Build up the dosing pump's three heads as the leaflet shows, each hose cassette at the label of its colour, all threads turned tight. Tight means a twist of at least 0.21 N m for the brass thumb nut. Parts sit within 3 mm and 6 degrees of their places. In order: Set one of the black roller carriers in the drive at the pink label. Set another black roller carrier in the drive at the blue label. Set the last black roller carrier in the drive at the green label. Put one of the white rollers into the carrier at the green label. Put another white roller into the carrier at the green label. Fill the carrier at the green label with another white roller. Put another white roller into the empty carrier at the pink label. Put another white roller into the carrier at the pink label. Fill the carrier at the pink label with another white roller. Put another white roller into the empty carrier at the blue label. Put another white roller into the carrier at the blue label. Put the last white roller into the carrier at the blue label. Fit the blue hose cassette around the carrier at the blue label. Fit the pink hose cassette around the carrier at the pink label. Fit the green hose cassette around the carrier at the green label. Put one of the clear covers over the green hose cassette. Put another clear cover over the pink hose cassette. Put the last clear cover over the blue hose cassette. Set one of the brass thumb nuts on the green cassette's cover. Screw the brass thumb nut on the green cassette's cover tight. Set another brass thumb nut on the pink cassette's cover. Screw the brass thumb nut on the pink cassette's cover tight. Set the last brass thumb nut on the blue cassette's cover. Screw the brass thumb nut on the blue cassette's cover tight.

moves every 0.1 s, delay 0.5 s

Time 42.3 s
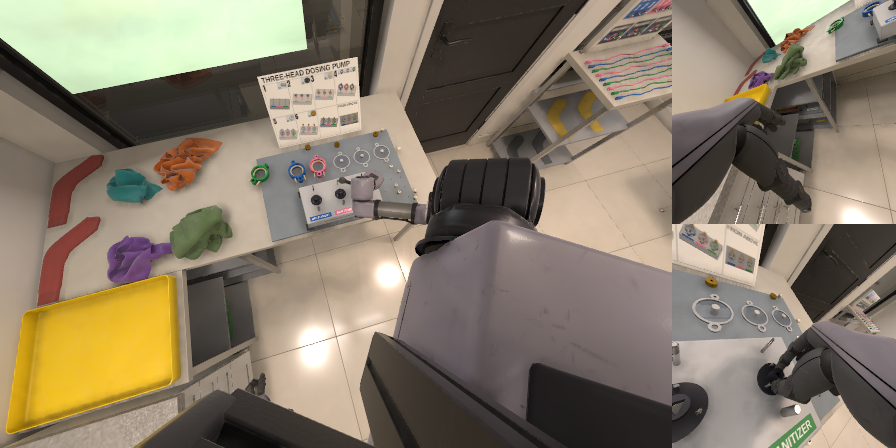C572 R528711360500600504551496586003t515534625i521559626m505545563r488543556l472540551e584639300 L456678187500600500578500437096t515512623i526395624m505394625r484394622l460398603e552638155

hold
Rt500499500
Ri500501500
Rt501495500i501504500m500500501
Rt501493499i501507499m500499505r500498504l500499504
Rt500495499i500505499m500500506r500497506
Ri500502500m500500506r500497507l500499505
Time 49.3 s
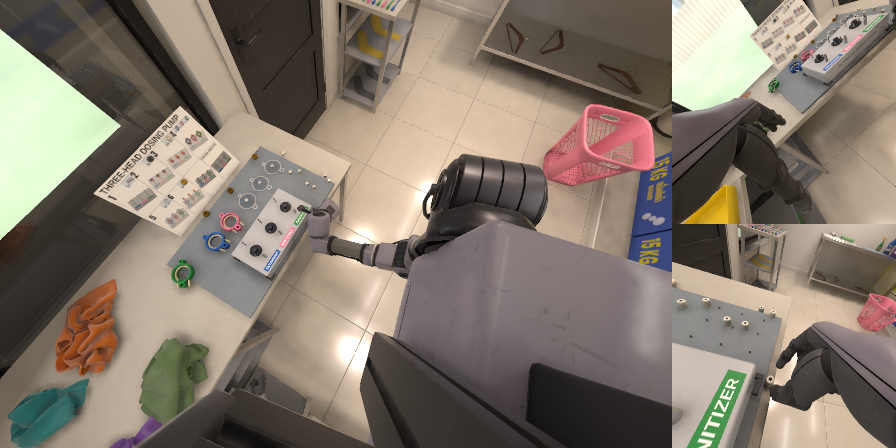C572 R485725338469594514561508579014t515527624i522566626m505544574r489540566l473538559e553652274 L462678187500600500578500438096t515512623i526395624m505394625r484394622l460398603e558638155

hold
Rt500504500i500496500
Rt500502499i500497498
Rt500506498i499493497m500500497r500500498l500500498
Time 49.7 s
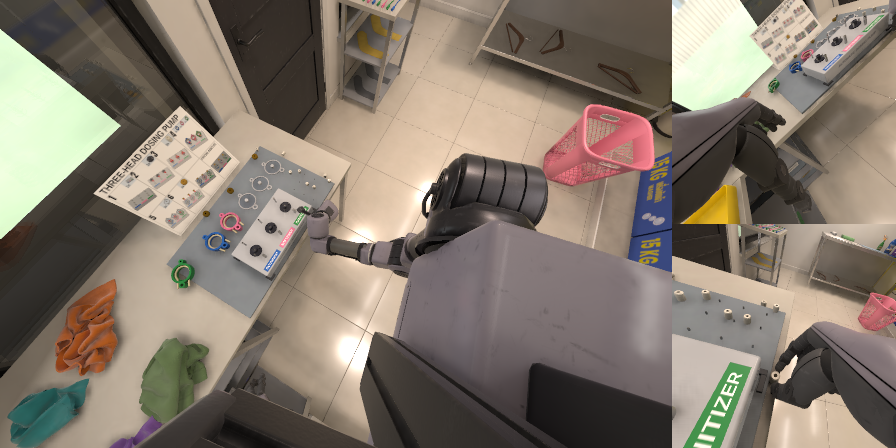C572 R484730339469594514561508579007t515530624i522560625m505544574r489540566l473538559e550653276 L462678187500600500578500438096t515512623i526395624m505394625r484394622l460398603e558638155

Rr500500497
Rt501507498m500500497r500500497l500500497
Rm500500497r500500497
Rm500500497r500500497l500500498
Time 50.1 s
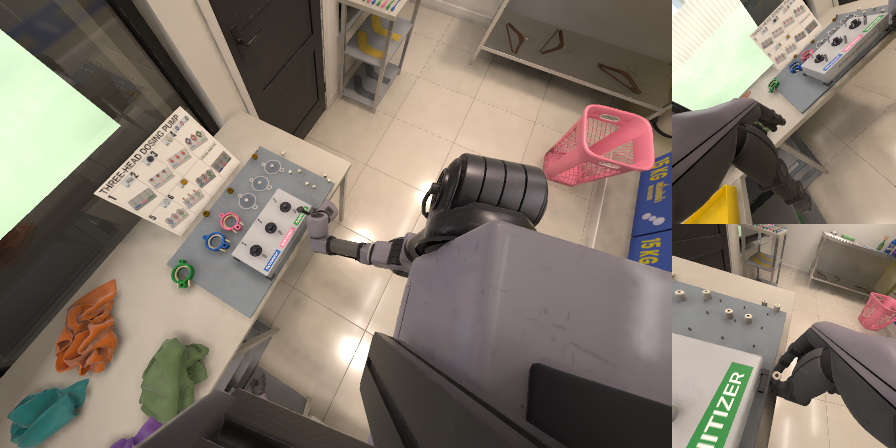C572 R484730339469594514561508579003t515532625i521557626m505544574r489540566l473538559e550653276 L462678187500600500578500438096t515512623i526395624m505394625r484394622l460398603e558638155

R501498500t502506499m500500497r500500497l500500498
R502489500
R503478500500499500500m500500497r500501498l500501498
R500475503500495499500
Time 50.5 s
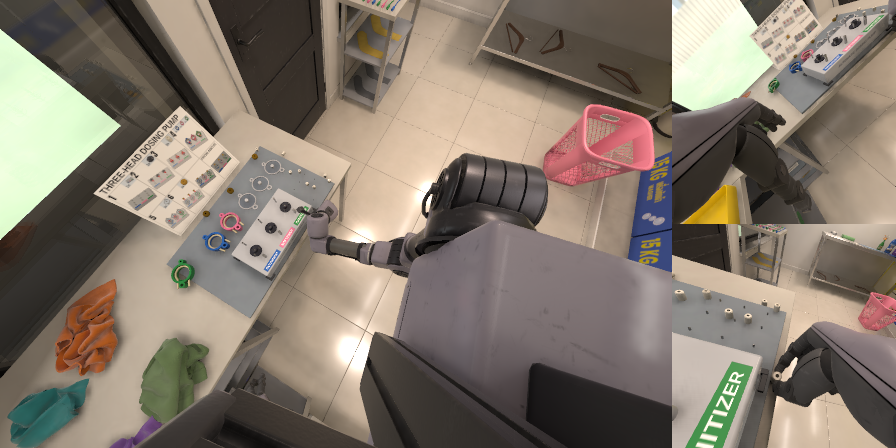C572 R484730338469594514561508579002t514533624i521556625m505544570r489540563l473538556e550653276 L462678187500600500578500438096t515512623i526395624m505394625r484394622l460398603e558638155

R495478506500490498500
R493481509500481497500r500501499l500501499
R491481510500473497500
R490480512500468497500
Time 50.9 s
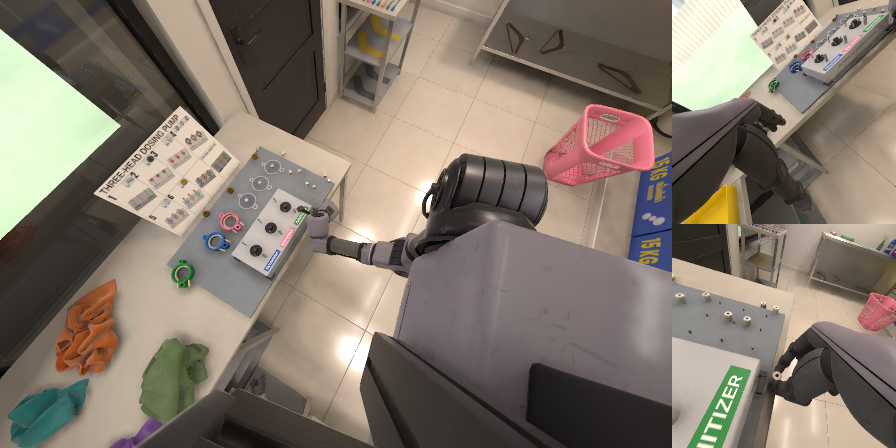C572 R485727338469594514561508579002t515533624i521556625m505544567r489540559l473538554e551653275 L462678187500600500578500438096t515512623i526395624m505394625r484394622l460398603e558638155

R488478513499467498500
R486476515499467500500
R485475516499466501500
R486476515499467502500
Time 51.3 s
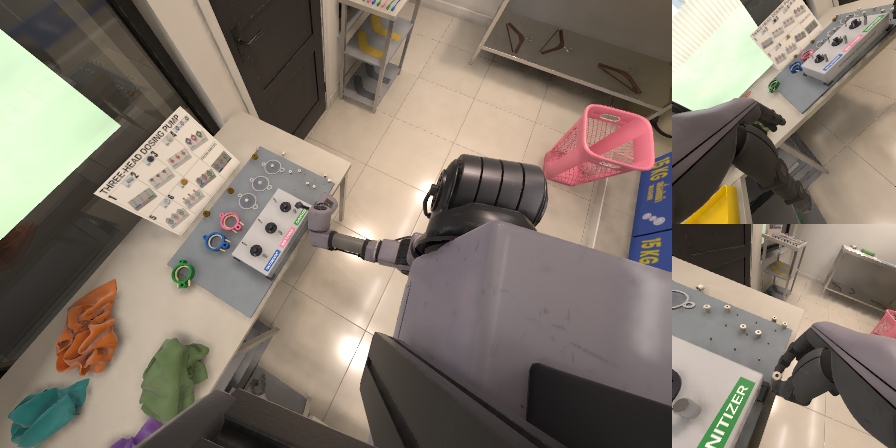C572 R483718341470595508544507589002t515533624i521556625m505544565r488541558l472539552e555652276 L462678187500600500578500438096t515512623i526395624m505394625r484394622l460398603e558638155

R486477514498469503500
R489481511499475503500
R492486508499483503500
R496494503499491502500
